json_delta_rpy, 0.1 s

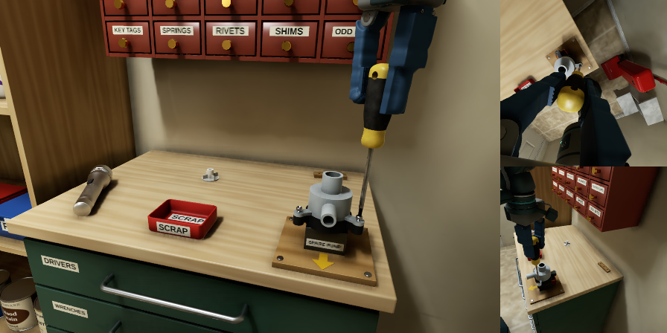R 357 -520 236, 1 4 -100, -95 -32 -2, 31. Camera 15 -307 284, 93 -13 -34, -13 -99 3

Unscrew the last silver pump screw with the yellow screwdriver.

{"arm": {"grip": 0.24}}
